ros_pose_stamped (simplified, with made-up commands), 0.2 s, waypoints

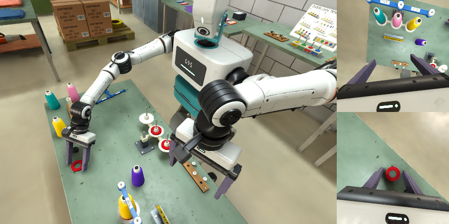R 696 -10 747, 37 29 -88, 61 -80 0, 71. L 409 390 1048, 0 0 -100, 34 -94 0, 128. Base. Camera 610 525 1499, -42 -58 -70, -84 53 6
right_pose: {position: {x: 0.6964, y: -0.0101, z: 0.7468}, orientation: {x: -0.919, y: -0.310, z: -0.229, w: 0.078}}
right_gripper: {position: 0.0706}
left_pose: {position: {x: 0.4093, y: 0.3902, z: 1.0479}, orientation: {x: 0.985, y: 0.173, z: 0.000, w: 0.000}}
left_gripper: {position: 0.1280}
base: {forward: 0.0000, left: 0.0000, turn_left: 0.000}

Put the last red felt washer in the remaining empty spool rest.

right_pose: {position: {x: 0.6969, y: -0.0101, z: 0.7472}, orientation: {x: -0.920, y: -0.311, z: -0.227, w: 0.076}}
right_gripper: {position: 0.0516}
left_pose: {position: {x: 0.4096, y: 0.3898, z: 1.0482}, orientation: {x: 0.986, y: 0.169, z: -0.002, w: 0.000}}
